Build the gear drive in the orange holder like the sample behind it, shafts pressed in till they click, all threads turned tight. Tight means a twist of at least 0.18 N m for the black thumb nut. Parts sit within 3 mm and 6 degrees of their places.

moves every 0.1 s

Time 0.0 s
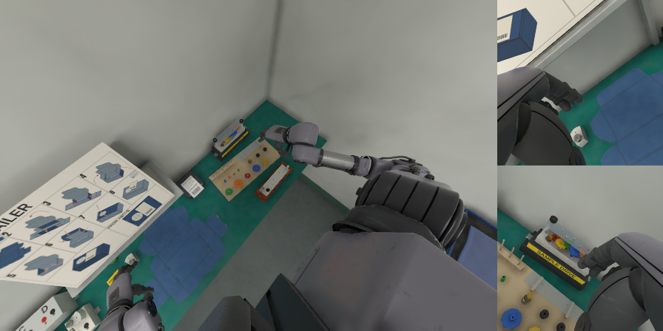C569 R523671339500600500426500567096t515488623i526605624m505606625r484606622l460602603e616625288 L398684209500600500574500433096t515512623i526395624m505394625r484394622l460398603e474646136

hold
R500499500t500503501i500497501m500496500r500496500l501497501
R500497500t500507501i499493501m500493500r501493500l501495503
R500497500t500510501i499490501m500490500r501490500l502493503
Rt500511500i499490500m500489500r501490500l501494503
Rt500510500i499490500m500489500r501490500l501495502
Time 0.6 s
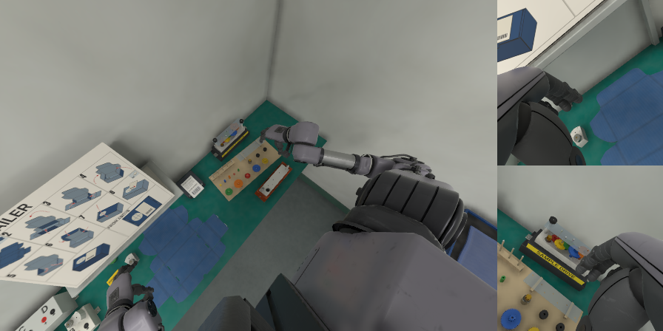C569 R523670339500600500426500567082t515498624i525595626m505596625r485596622l462595607e617624289 L398684209500600500574500433096t515512623i526395624m505394625r484394622l460398603e474646136

Rt500511500i499490500m500489500r501490500l501494502
Rt500511500i499490500m500489500r501489500l502492502
Rt500511500i499490500m500489500r501489500l502491501 B500500501
Rt500511500i499489500m500489500r501489500l502490501 B496497509
Rt500510500i499489500m500489500r501489500l502490500 B488491523
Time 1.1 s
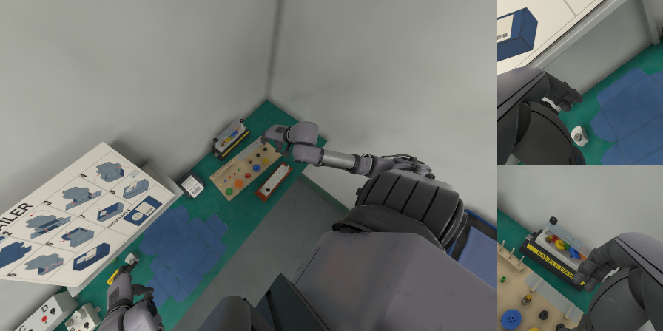C569 R523670339500600500425500567049t515515624i523579626m505578625r486579622l465582609e617624290 L398684208500600500575500433096t515512623i526395624m505394625r484394622l460398603e475646136

Rt500509500m500489500r501489500l502490500 B480483541
Rt500508500i499494500m500495500r500495500l502490500 B473477556
Rt500503500i500496500m500496500r500496500l501495500 B469473567
Rt500503500m500499500l501496500 B466471571
Rt500504499i500496499m500497499 B466471572
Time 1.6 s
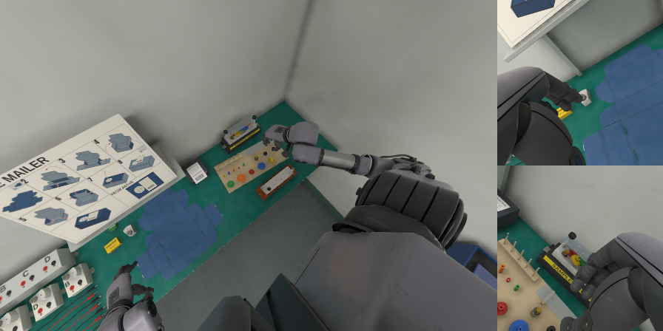C569 R528666339500600500427500568030t515524624i522569626m505569625r487569622l467571609e621619290 L401679210500600500573500432096t515512623i526395624m505394625r484394622l460398603e480642135

Rt500501500i500499500m500499500l500499500 B469473567
B473476560
Ri500501500m500501500 B479482544
B486489529
B494496512
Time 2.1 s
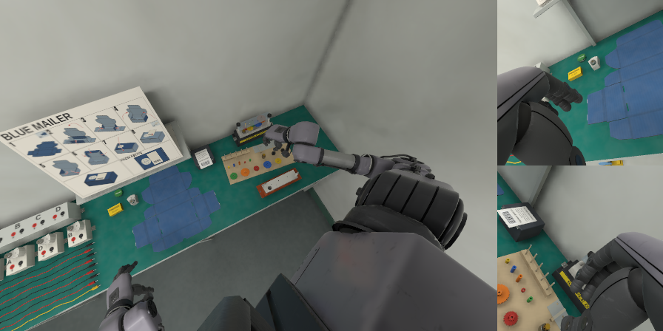C569 R526668339500600500425500566027t515525624i522567625m505568625r487568622l467569609e619621290 L403682207500600500575500434096t515512623i526395624m505394625r484394622l460398603e479644135

hold
hold
hold
hold
hold
R500503500 L500503500
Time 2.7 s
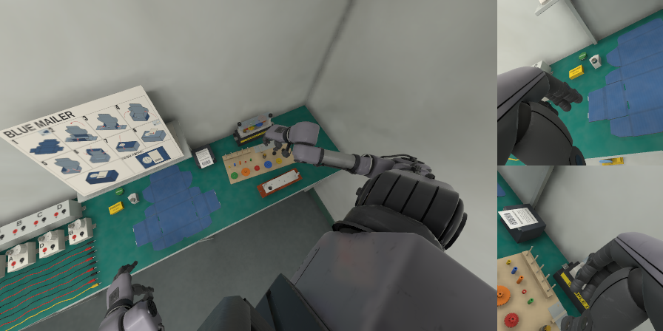C569 R526668339500600500425500567027t515525624i522568625m505568625r487568622l467569609e619621290 L402681208500600500575500433096t515512623i526395624m505394625r484394622l460398603e478644136

R500509500e500510499 L500509500e500509500
R500518500e500518500 L500518500e500518500
R500525500e499526498 L500525500e501524500
R500527500e497529495 L500527500e502524501
R500525500e498527496 L500525500e501523501
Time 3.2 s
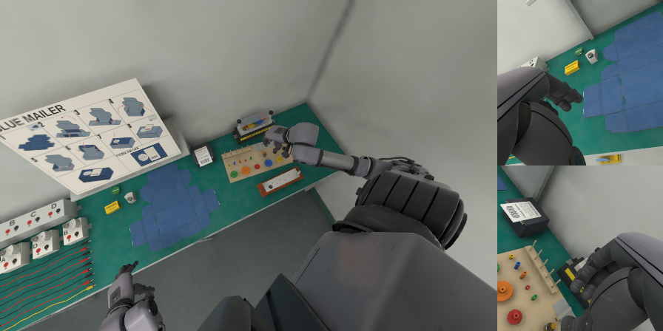C569 R529670340500600500426500568027t515525624i522568625m505568625r487568622l467569609e621624288 L403683211500600500574500432096t515512623i526395624m505394625r484394622l460398603e479645138

R500522500e499523499 L500522500e500522500
R500518500e501518503 L500518500e499521499
R500513500e504511509 L500513500e497518497
hold
hold
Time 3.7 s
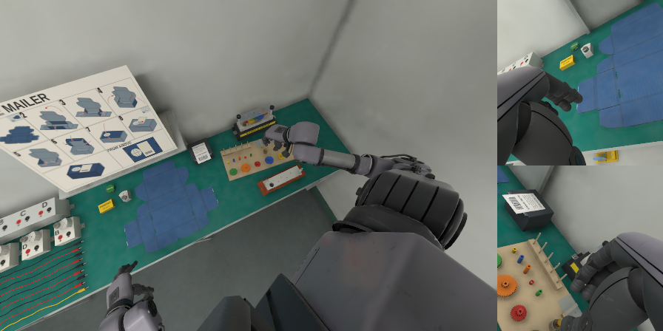C569 R526668339500600500426500567027t515525624i522568625m505568625r487568622l467569609e620621290 L402681208500600500574500433096t515512623i526395624m505394625r484394622l460398603e478644135

hold
hold
hold
R500504502500503500500 L500500500
R500508504500506500500
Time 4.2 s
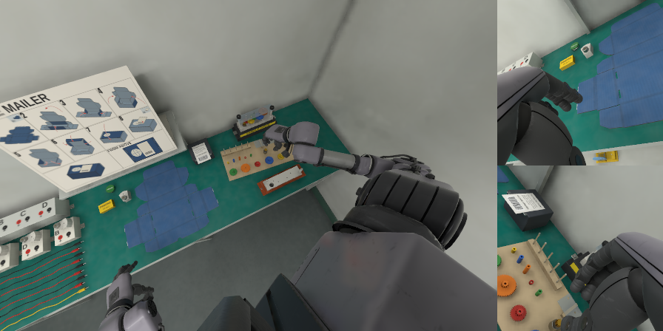C569 R526668339500600500426500568027t515525624i522568625m505568625r487568622l467569609e619622288 L402681208500600500574500433096t515512623i526395624m505394625r484394622l460398603e478644135

R500515506500511500500
R501520508500515500500
R501524509500518500500
R500524510500518500500
R501525511500519500500
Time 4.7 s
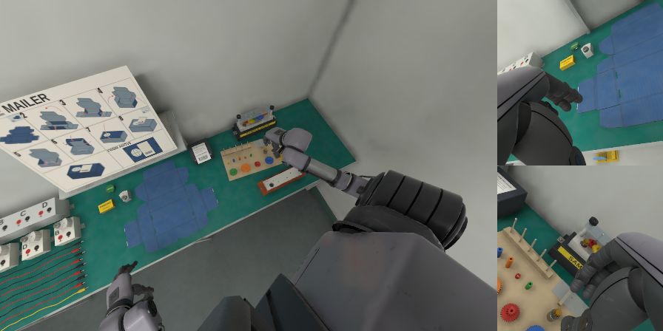C569 R527678343500600499446500584027t515525624i522568625m505568625r487568622l467569609e605639274 L402681208500600500574500433096t515512623i526395624m505394625r484394622l460398603e478644136

R501524511501518500500
R501524510501518500500
R500524510500519500500
R500524510500519499500
R501522510501518499500
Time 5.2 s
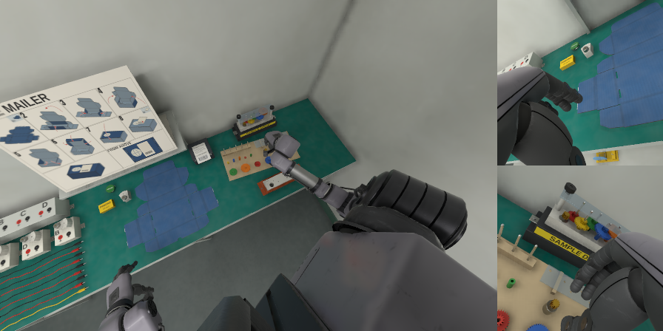C569 R527690349500600499477501597028t515525624i522568625m505568625r487568622l467569609e590647267 L402681208500600500574500433096t515512623i526395624m505394625r484394622l460398603e478644136

R501521510501517500500
R501522511500516500500
R501530517500510500500
R501537521
R503533519
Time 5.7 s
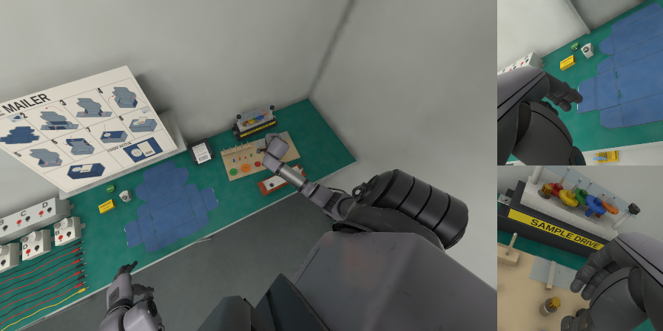C569 R527705356500600500498500600028t515525624i522568625m505568625r487568622l467569609e581650268 L402681208500600500574500433096t515512623i526395624m505394625r484394622l460398603e478644135

R502522513
R501510507
hold
R500500501
hold
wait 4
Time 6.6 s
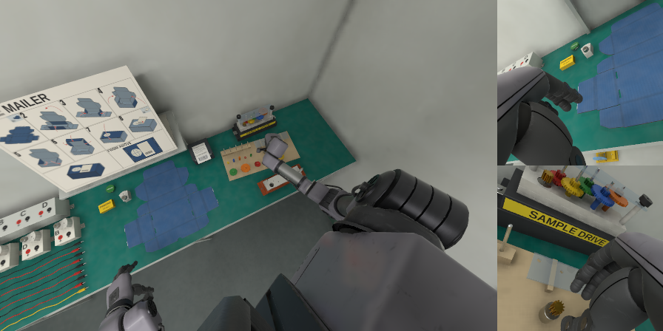C569 R528711360500600500497500600028t515525624i522568625m505568625r487568622l467569609e579650271 L402681208500600500574500433096t515512623i526395624m505394625r484394622l460398603e478644135

R498505502500501500500
R496510503
R495516504
R496519503t500502500i500499500m500499500r500498500l500498500
R498518502t500505500i500495500m500496500r500495500l501495500
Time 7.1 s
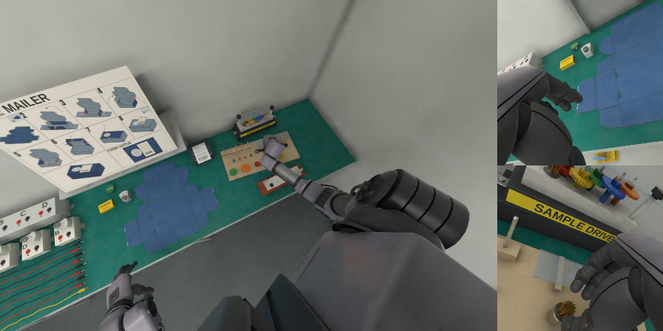C569 R526717361500600500498500600026t515526624i522567625m505567625r487567622l467568609e574651272 L402681208500600500574500433096t515512623i526395624m505394625r484394622l460398603e478644135

R499513501t500505500r500495500
R500507500t500505500i500495500m500496500r500495500l501495500
R501503500t500504500i500495500m500496500r500495500l501495500
Rt500504500i500495500m500496500r500495500l501495500
Rt500504500i500495500m500496500r501494500l501495500
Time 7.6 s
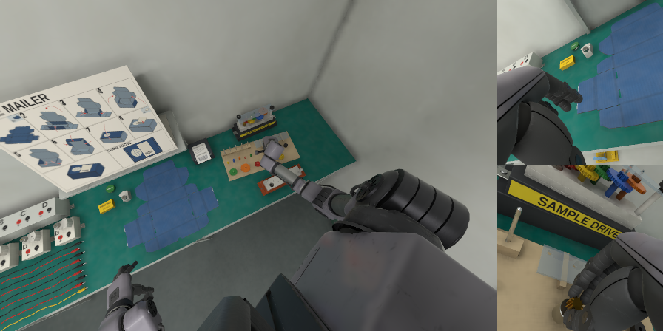C569 R526720361500600500498500600013t515533624i522560625m505561625r488559622l469561609e573651272 L402681208500600500574500433096t515512623i526395624m505394625r484394622l460398603e478644135

R500500500t500505500i500495500m500496500r501494500l501495500
Rt499500500i500498500m500496500r501494500l501495500
Ri500500499m500496500r500495500l501495500
Rt500500499m500495500l501496500
Rm500498500
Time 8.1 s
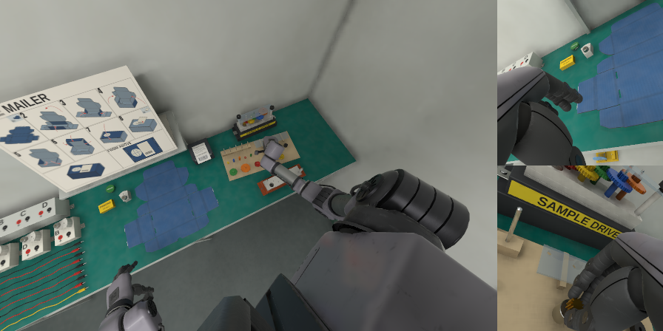C569 R526720361500600500498500600009t515533625i521558625m505555626r489551622l471553609e573651272 L402681208500600500574500433096t515512623i526395624m505394625r484394622l460398603e478644135

Rt501509498i500496499m500500499
Rt501513497i499494499m500500499
Rt501511497
Rt501510497i499493498m500497499
Rt502511497i499491497m500496498
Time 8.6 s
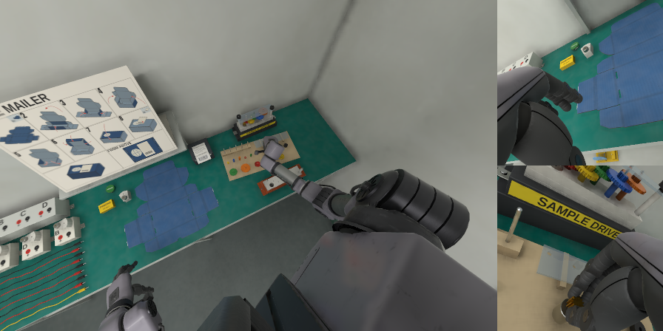C569 R526720361500600500498500600006t514536624i521558626m505557625r489551622l471552609e573651272 L402681208500600500574500433096t515512623i526395624m505394625r484394622l460398603e478644135

Rt502510497
R500499500
R500492500
R500484498
R502476486500498500500
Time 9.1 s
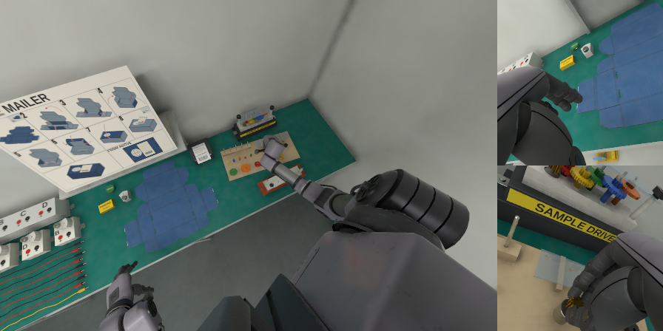C569 R526717361500600500498500600006t515536624i521558626m505556625r489551622l471552609e574651272 L402681208500600500574500433096t515512623i526395624m505394625r484394622l460398603e478644135

R503473472500496500500
R505475459500494500500t502512496
R505480453500493500500t502513496i499490497
R505483450500492500500t502515495i499489496m500496498
R505483448499492500500
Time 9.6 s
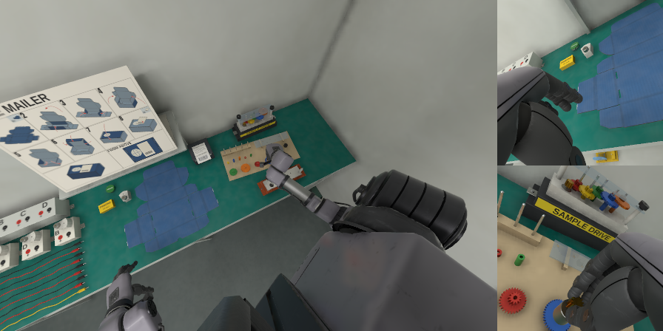C569 R528705341500600501488499599006t514536624i521557626m505556625r489551622l471552609e585650255 L402681208500600500574500433096t515512623i526395624m505394625r484394622l460398603e478644135

R505485447499492500500
R505487448500492500500
R505492448500494500500
R505497452
R504501463
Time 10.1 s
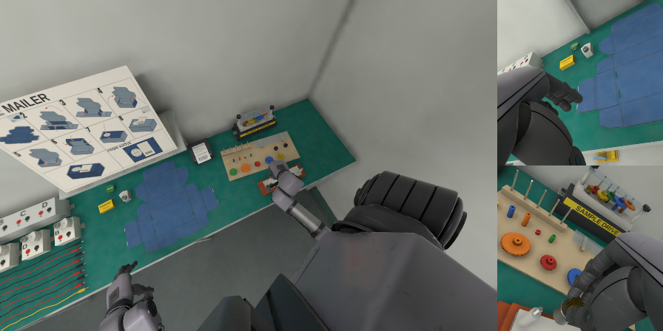C569 R531700313500600501477499597005t514536624i521557626m505556625r489551622l471552609e587644227 L402681208500600500574500433096t515512623i526395624m505394625r484394622l460398603e478644136

R503502474
R501502488
R500501496
Rt503513496i499490496m500497499
Rt502510497i499491497m500498499
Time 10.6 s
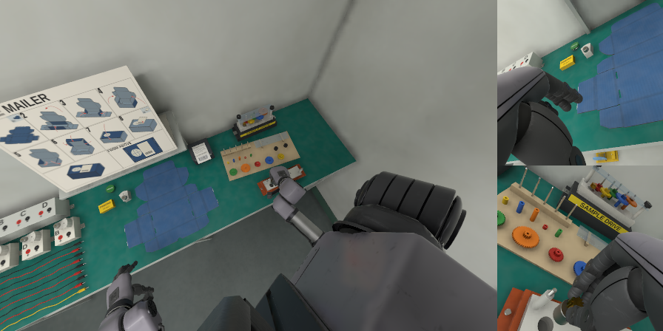C569 R532700308500600500477500597005t514536624i521557626m505556625r489551622l471552609e585641219 L402681208500600500574500433096t515512623i526395624m505394625r484394622l460398603e478644135

hold
Rt502510497
hold
hold
R501507500500500502500
R502514500500500503500
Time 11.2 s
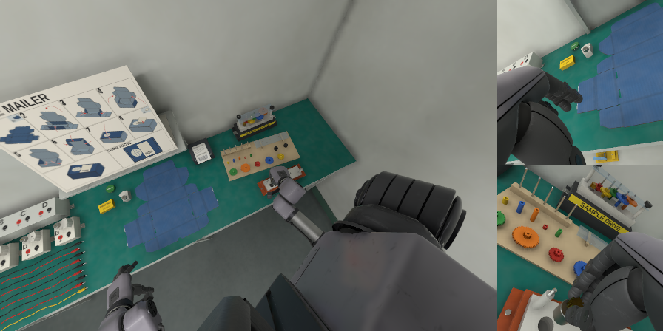C569 R532700308500600500477500597006t514536624i521557626m505556625r489551622l471552609e586640220 L402681208500600500574500433096t515512623i526395624m505394625r484394622l460398603e478644135

R504520499500500504500
R502522499
R501521500500500502500
R500517501
R500509500
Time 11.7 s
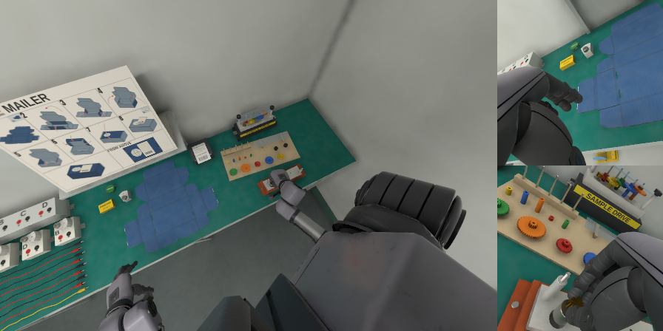C569 R532711308495600500477499597006t514536624i521557626m505556625r489551622l471552609e589641223 L402681208500600500574500433096t515512623i526395624m505394625r484394622l460398603e478644135

hold
hold
hold
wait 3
R500501501
R500504501
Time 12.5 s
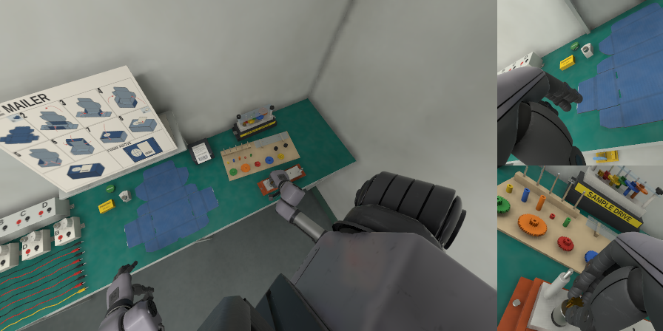C569 R533712308495600500477499597006t514536624i521557626m505556625r489551622l471552609e589641223 L402681208500600500574500433096t515512623i526395624m505394625r484394622l460398603e478644135

R500506500
R500506500
hold
hold
hold
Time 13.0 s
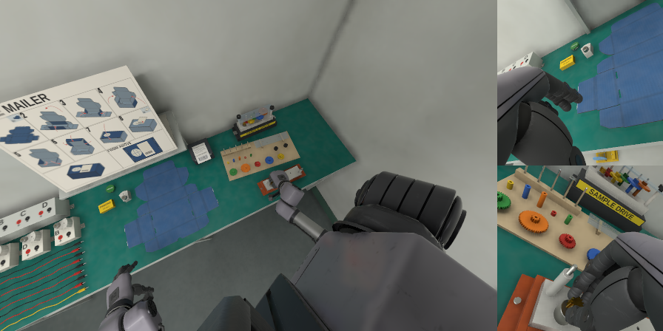C569 R533714308495600500477499597006t514536624i521557626m505556625r489551622l471552609e589641224 L402681208500600500574500433096t515512623i526395624m505394625r484394622l460398603e478644135

R500505500
R500510500t502507498i499493497m500499500
R500511500t501502499i500497499
R500509500t500499500i500501500m500501500
R500505500r500501500l500501500
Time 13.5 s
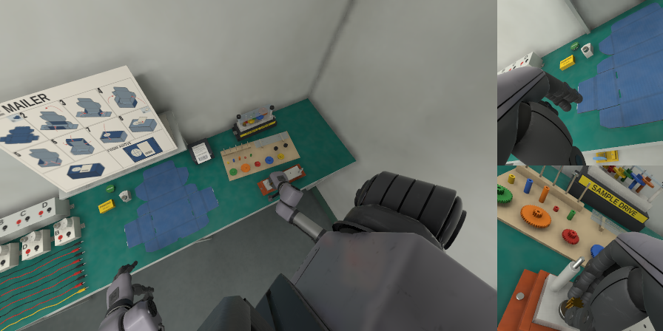C569 R533718308495600500477499597008t514534624i521558626m505556625r489551622l471552609e589642225 L402681208500600500574500433096t515512623i526395624m505394625r484394622l460398603e478644135

R500502500i500501500m500502500r500502500l500502500
Rt500499500i500501500
Rt500498500i500503500m500503500r500504500l499504500
Rt500494500i501507500m500507500r499507500l498507500
Rt501492500i501508500m500509500r499509500l498511500
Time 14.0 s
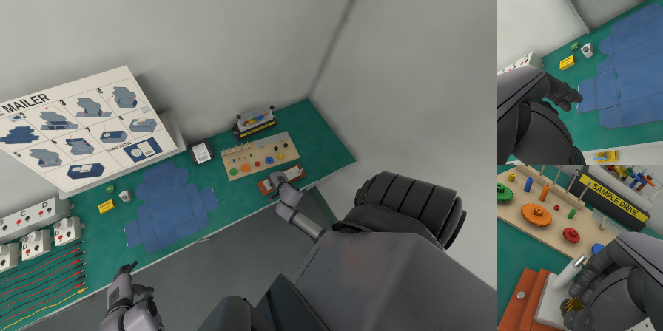C569 R533719308495600500477499597018t514530625i522563626m505562625r488557622l470558609e589642225 L402681208500600500574500433096t515512623i526395624m505394625r484394622l460398603e478644135

Rt501494500r499512500l498508500
R500496500t500498500l499507500
R500489500l499505500
R500478500
R500464500
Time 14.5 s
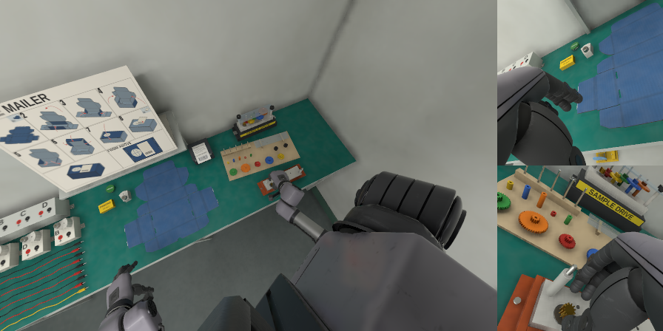C569 R533713308495600500477498597026t515526625i522568626m505567625r487567622l467568609e589641224 L402681208500600500574500433096t515512623i526395624m505394625r484394622l460398603e478644135

R497457504
R493456511
R486465521
R480475531
R479486532
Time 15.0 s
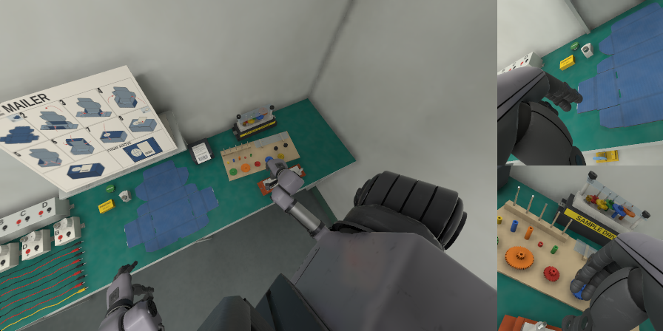C569 R528696316495600500477499597026t515526625i522568626m505567625r487567622l467569609e586644227 L402681208500600500574500433096t515512623i526395624m505394625r484394622l460398603e478644135

R484492525
R490496514
hold
R499500501
hold
hold
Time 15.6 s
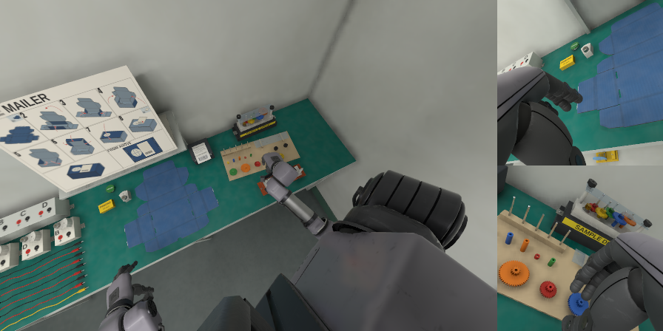C569 R523693323495600500477499597026t515526625i522568626m505567625r487567622l467569609e582648235 L402681208500600500574500433096t515512623i526395624m505394625r484394622l460398603e478644135

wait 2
Rt500496501i500505501m500496498r500499499
Rt500484502i502517502m500484486r501489493l501495499
Rt501472501i503528501m500476467r502477476l505477488
Rt501470498i503528498m500482457r501474457l506468468
Rt500476496i502520496m500493466r500485454l504476458
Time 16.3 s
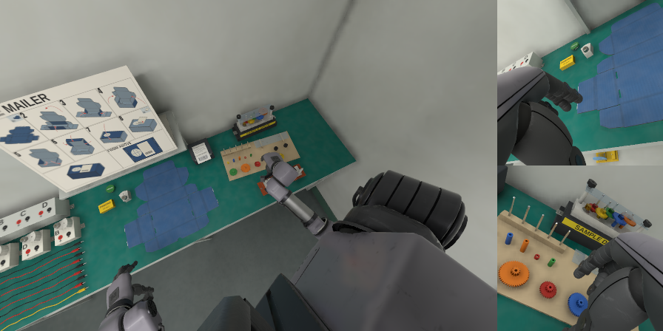C569 R523693323495600500477499597053t515501626i525595627m505543592r489543597l472545596e582648235 L402681208500600500574500433096t515512623i526395624m505394625r484394622l460398603e478644135

Ri501510497m500500483r500496471l501493467
Rm500500494r500500490l499501482
Rm500500498r500501497l500501493
Rr500501498l500500496
R498501504501499500500t500509501i499492501
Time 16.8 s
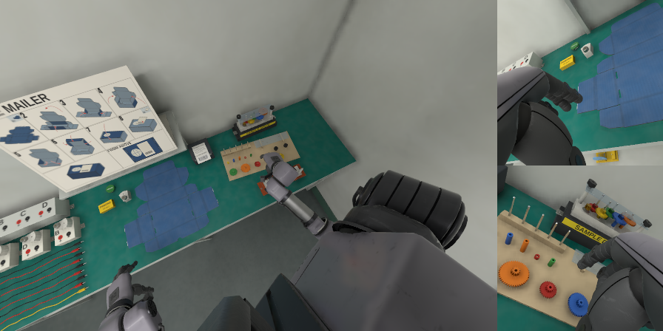C569 R523693323495600500477499597071t515488623i526604624m505543575r489540567l473537560e582648235 L402681208500600500574500433096t515512623i526395624m505394625r484394622l460398603e478644135

R493502512501497500500t501512501i499489501
R484505524501493500500t501514501i499487501
R475508537502489499500t500511496i499489496
R470509545503486499500t500511491i499489491
R468510548503485499500t500511486i499490487
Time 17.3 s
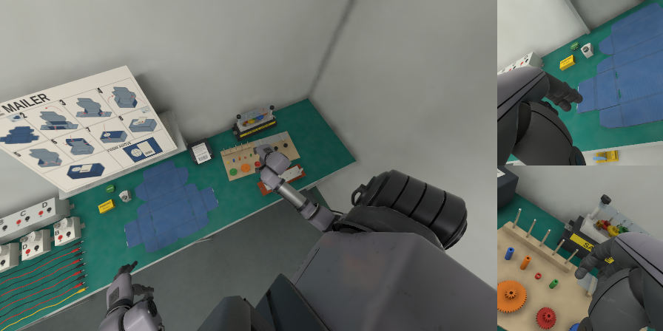C569 R515696334496600502466496594045t515505622i524587623m505543574r489540566l473537559e578651251 L402681208500600500574500433096t515512623i526395624m505394625r484394622l460398603e478644135

R469510548502485499500t500511488i499491488
R468510548503485500500t500510493i499491493
R469514546503486500500t500510497i499490497
R471520542502490500500i499490499
R476522535501494500500i500495500
